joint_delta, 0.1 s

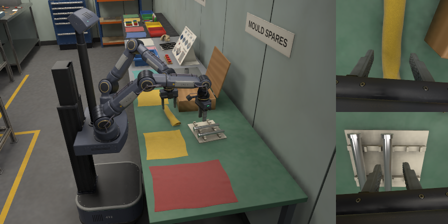R joints -11 51 -16 46 -7 84 -14, 632 -218 97, 0 0 -100, -27 96 0, 39. L joints -23 41 14 87 -28 68 -33, 458 -10 67, 0 0 -100, 99 15 0, 66. Torso joints 407. Base. Camera 314 -1564 948, 8 86 -51, 99 -10 -2

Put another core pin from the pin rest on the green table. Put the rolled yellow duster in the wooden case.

R510521494459510518533503 L496504500498500500505502 B500500500
